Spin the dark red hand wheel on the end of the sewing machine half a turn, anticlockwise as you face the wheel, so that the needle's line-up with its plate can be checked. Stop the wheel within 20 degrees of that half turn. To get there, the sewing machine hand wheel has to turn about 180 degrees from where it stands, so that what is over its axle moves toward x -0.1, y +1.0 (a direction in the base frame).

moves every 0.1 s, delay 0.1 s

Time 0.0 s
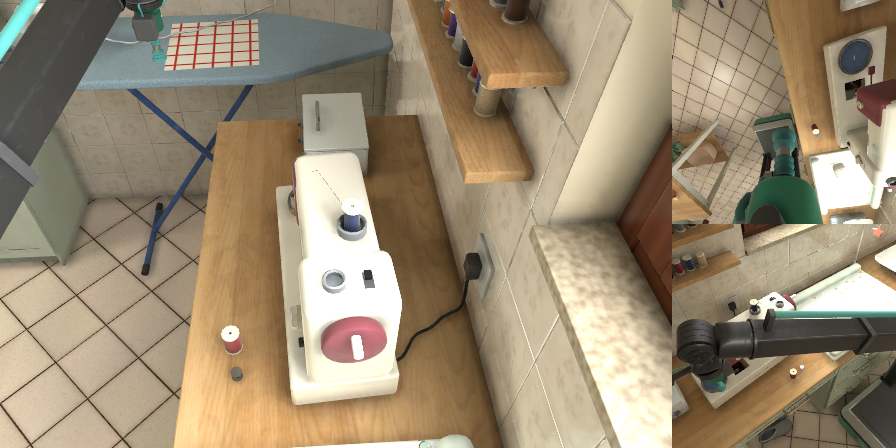C547 R426626459500600500600500506040e419585436

hold
R503500494502501500500
R508500486504503501500
R514500473507506501500
R520501463510509502500
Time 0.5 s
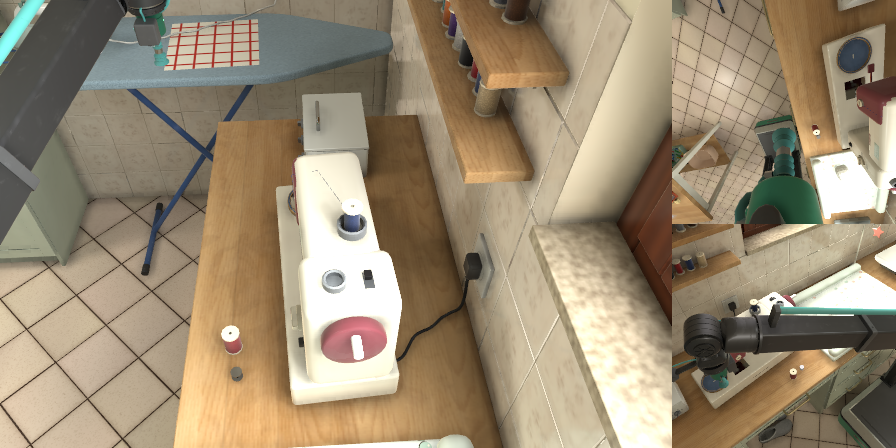C547 R428626456499600504600501504040e420585433

R524501454513512503500
R526500451513513504500
R526500449513514504500
R526501448514514505500
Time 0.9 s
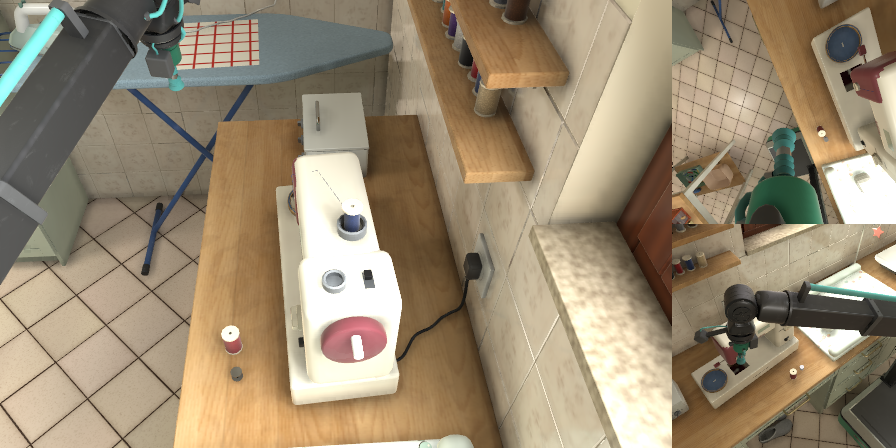C547 R438626437497598521599506487040e429587409

R526501448514515506500
R526501450513515507500
R526501450513515508500
R525502449513514509500
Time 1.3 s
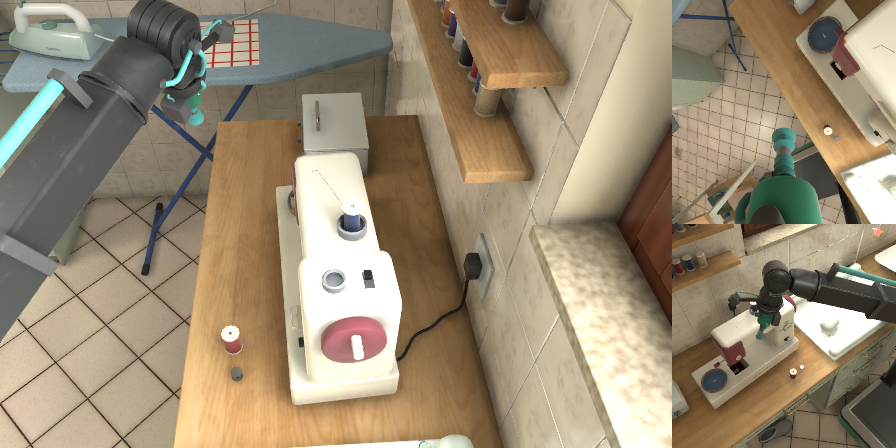C547 R449627416494591541593520469040e439591380

R525502450513514509500
R525502449513514510500
R525503450513514511500
R526504449513514512500
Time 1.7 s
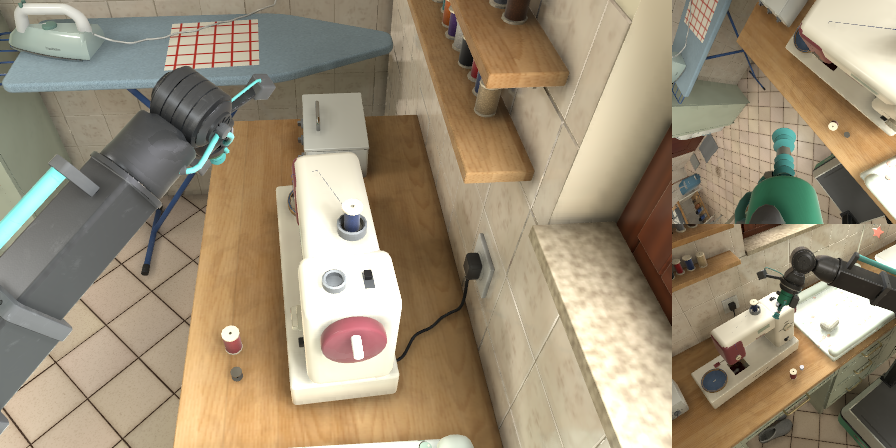C547 R460627395492581558581539457040e448596353

R525505451512513513500
R526506450512513514500
R526508450512512514500
R526509451512511515500
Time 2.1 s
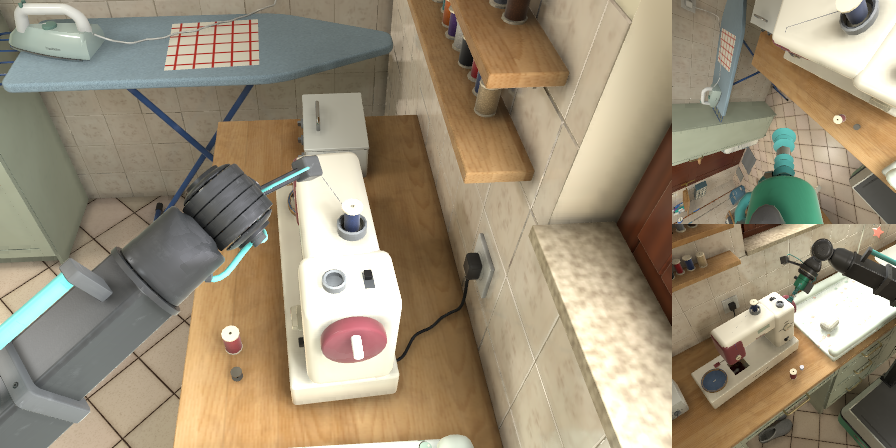C547 R471630375490567573562562452040e457604327

R526510452512511516500
R528512452512511516500
R528515453512509516500
R528518454512509518500
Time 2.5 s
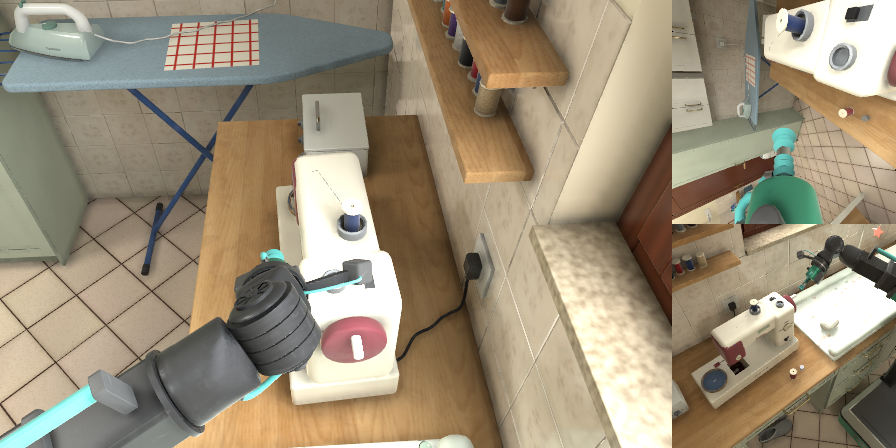C547 R483634355488551585539581456040e466614305

R528521456512508519500
R529525459512507519500
R529530464511506519500
R530536469511506519500
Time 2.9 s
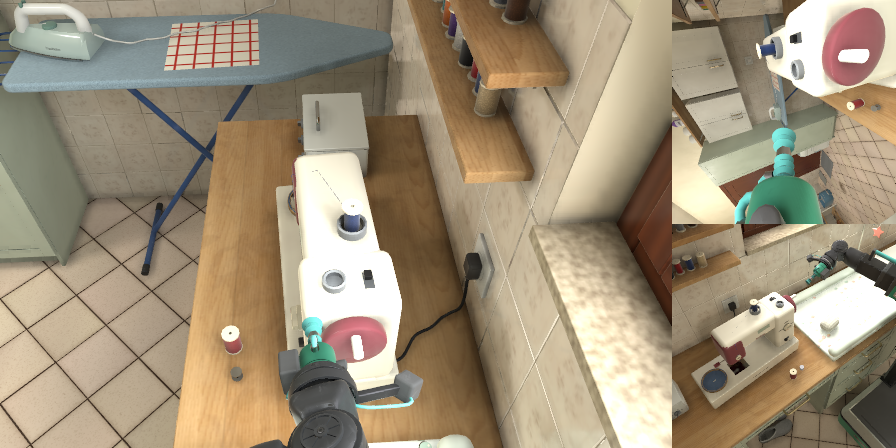C547 R495643337486532594510595469040e477629286

R528542476511505519500
R526546485511504520500
R523547494511503520500
R518543502510502517500
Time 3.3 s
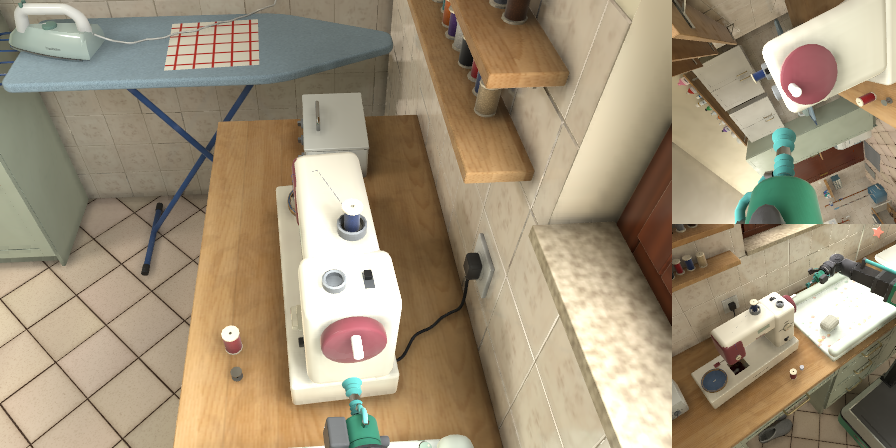C547 R507661329486513598481597484040e488651276

R512535505508501514500
R507525506505500510500
R504516505503500506500
hold
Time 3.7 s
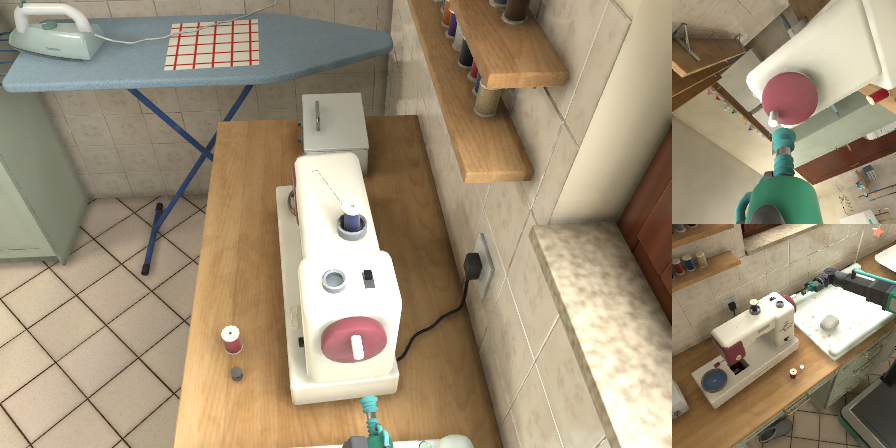C547 R511674331486500599463593494040e494669277

hold
hold
R500500501
R498501508
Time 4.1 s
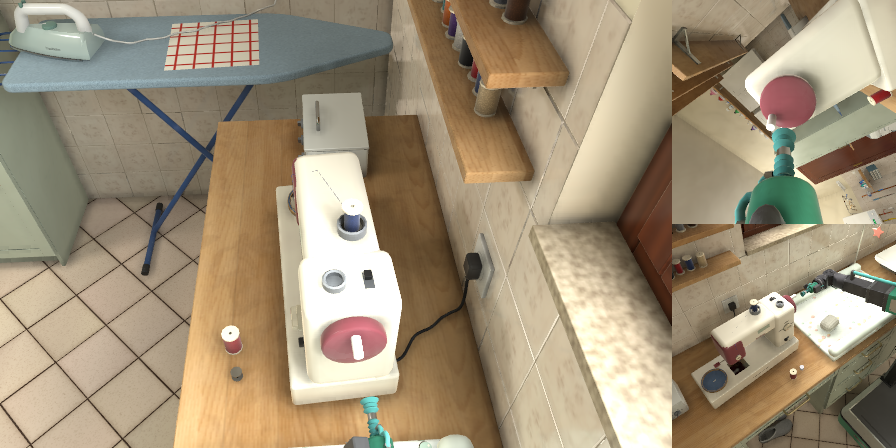C547 R512675331486500599462592495040e494671277

R496501515
R494501523500501500500
R493502528
R494502529
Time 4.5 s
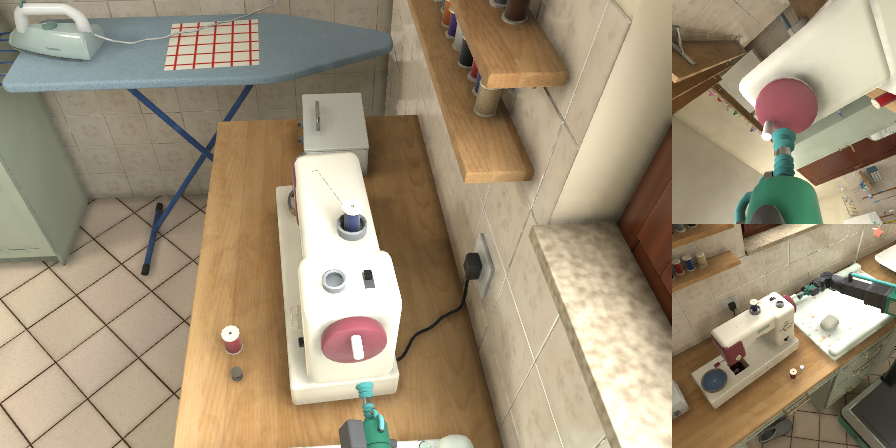C547 R510676338487500599462592495040e493671282

R496501527500500500460
R497500521
R498500515
R499500510
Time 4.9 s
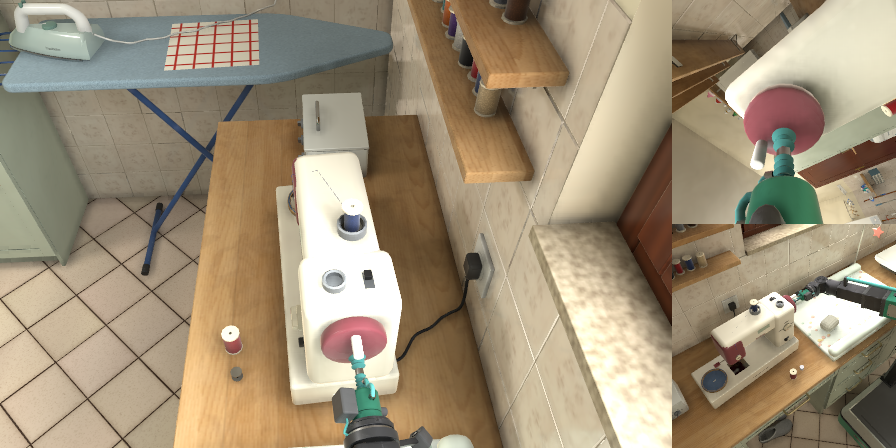C547 R508676348487500599462592495040e491672291

R500500507
hold
hold
R500500501501500490500
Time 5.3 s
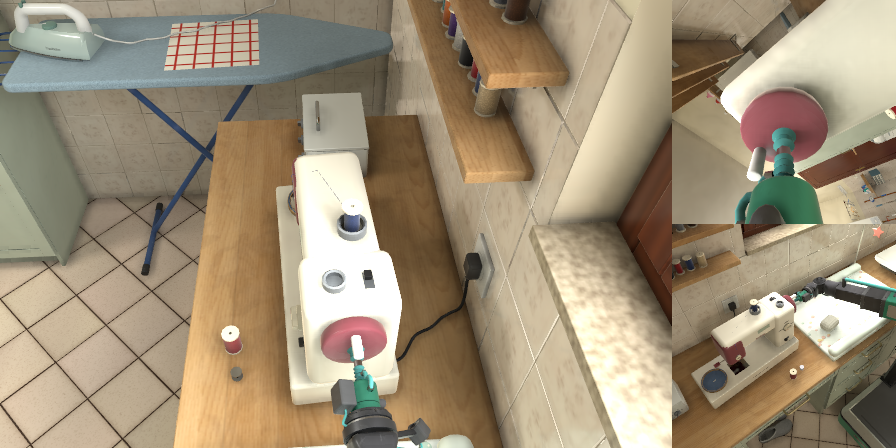C547 R508676350487500599462592495000e491672294

R500500501502500478500
R500500501504500464500
R500500501505500454500
R500500501505500448500
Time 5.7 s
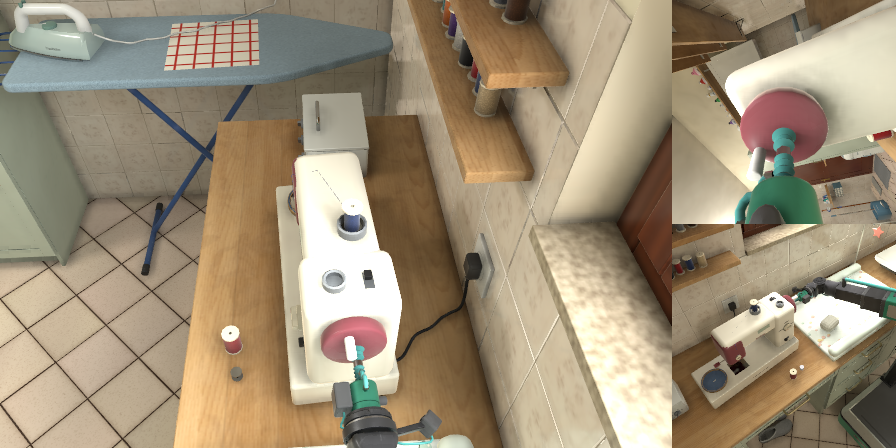C547 R508676350487500599497600500000e491672294

R500500501505500447500
R500500501506500447500
R500500501506500446500
R500501501506500447500
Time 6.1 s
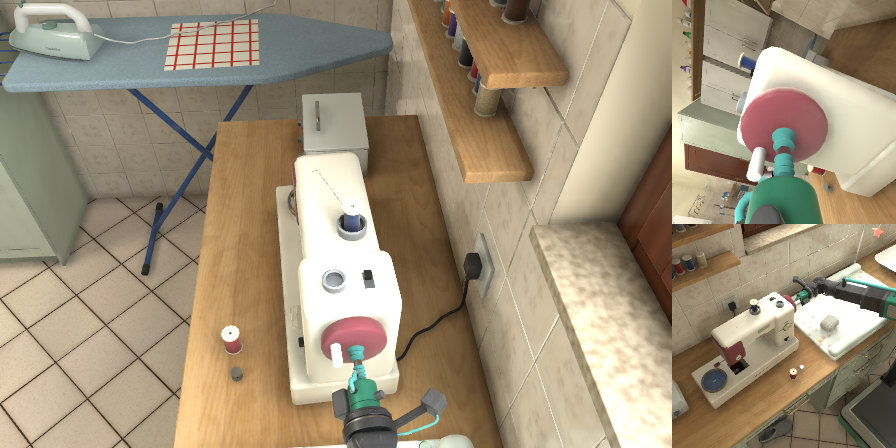C547 R508676350487500599566574509000e491672294

R500501501505500447500
R500501501505500447500
R500501501506500447500
R500501501506500447500
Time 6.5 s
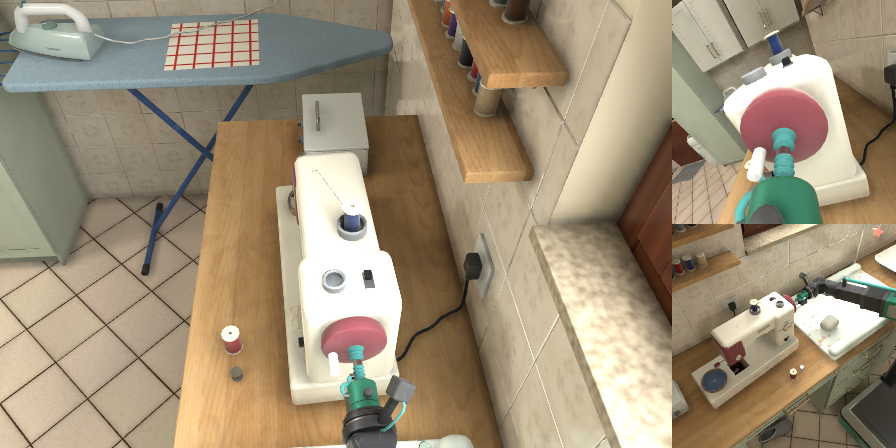C547 R507676350487500599599509513000e491671294

R500501501506500447500
R501501501505500447500
R501501501505500449500
R501501501505500453500
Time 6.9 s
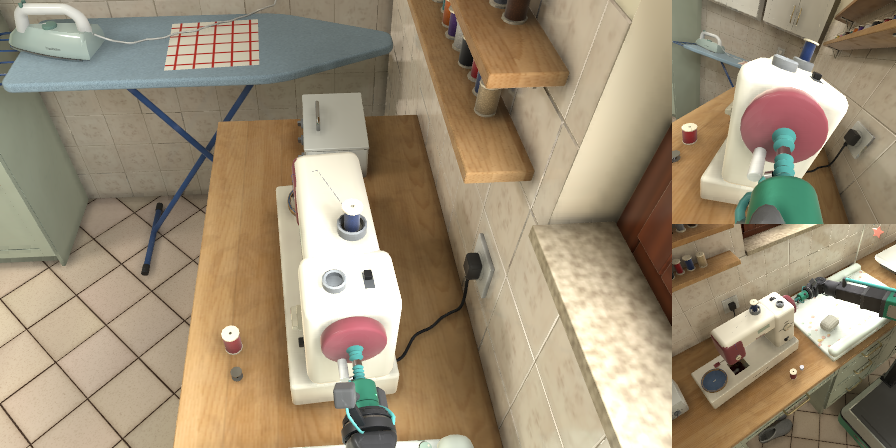C547 R507676350487500599578438510000e491671294

R501501501504500463500
R501501501503500473500
R501501501502500486500
R501501501501500494500
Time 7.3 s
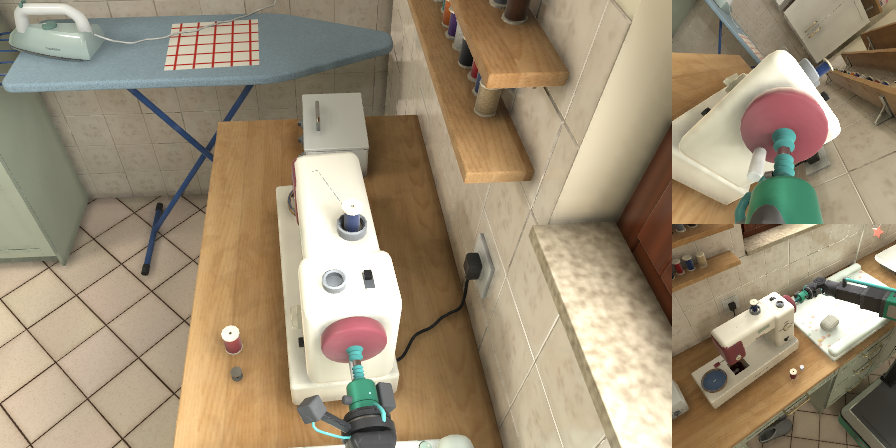C547 R507676350487500599540409505000e490672294

hold
hold
R502501501500500501530
hold
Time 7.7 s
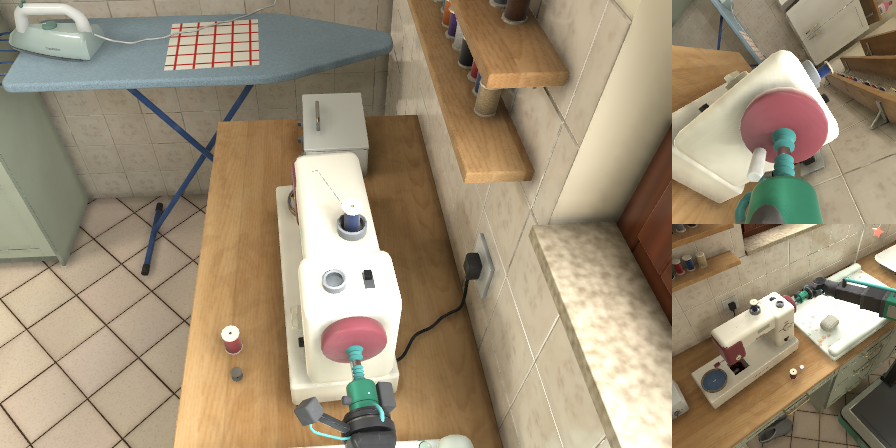C547 R507676350487500599538408505000e490672294

hold
hold
hold
R499499500
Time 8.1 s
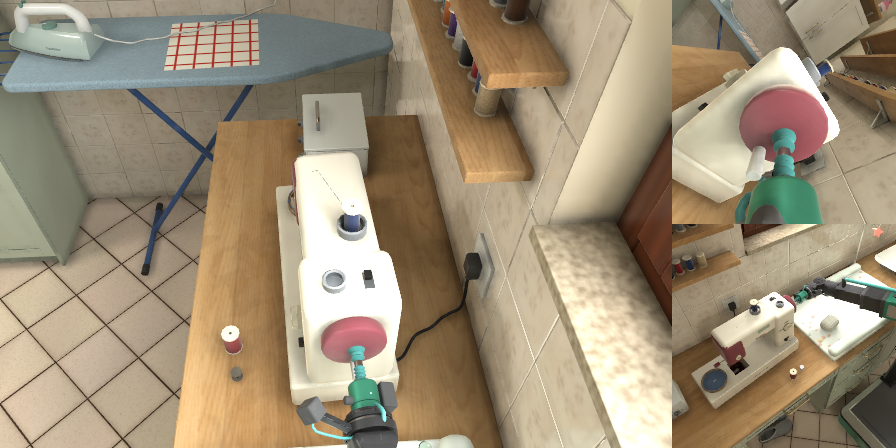C547 R508676351487500599538408505040e491672294

hold
R500500498
R500500495
R501500486
R503500475
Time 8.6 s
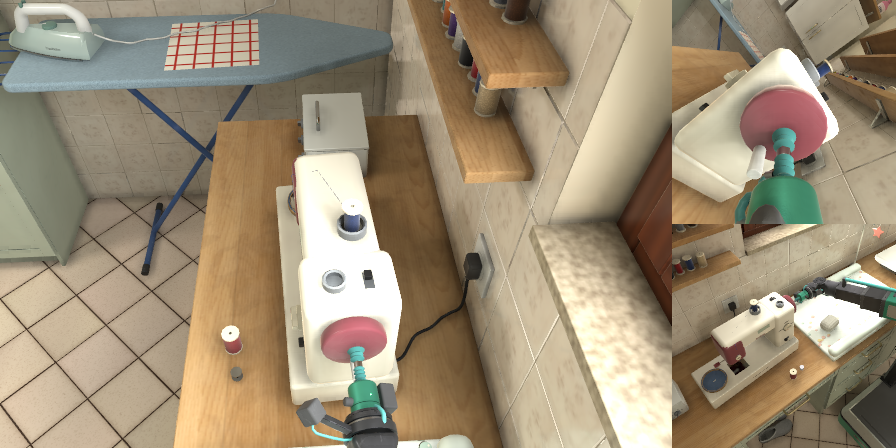C547 R508676350487500599538408505040e491672293

R504500463
R505500455
R505500455
R504500458
